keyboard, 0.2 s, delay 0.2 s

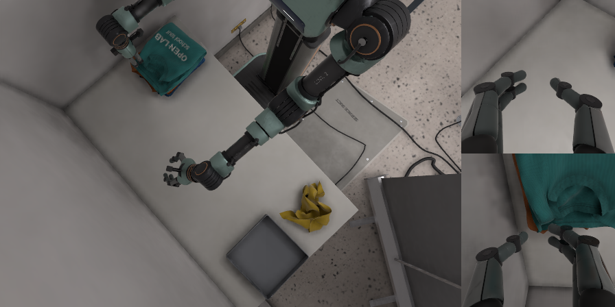R -368 1186 496, -3 100 8, 65 8 -76, 32, tips 0 -25 145, 12 24 147, -12 24 147. L -210 1168 68, -63 77 13, 21 0 98, 38, tips 0 28 146, 12 -27 146, -12 -27 147. Base. Camera 1322, 0 99 10, 100 0 0

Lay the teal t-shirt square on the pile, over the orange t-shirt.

R> d8 f6 w2 k1 q2 l1
